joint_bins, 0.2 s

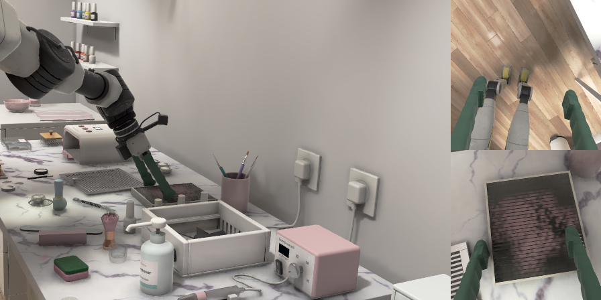R joints 78 21 -36 33 -26 -60 -96, 774 -503 30, 28 -39 -88, -72 -69 8, 124. L joints 119 -10 -95 108 -84 1 -153, 348 -66 230, 0 0 -100, 0 -100 0, 124. Torso joints 480. Camera -676 -1079 490, 94 26 -22, 28 -96 6

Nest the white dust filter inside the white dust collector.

116 134 132 155 118 115 141 255 128 127 128 127 128 128 128 255 128
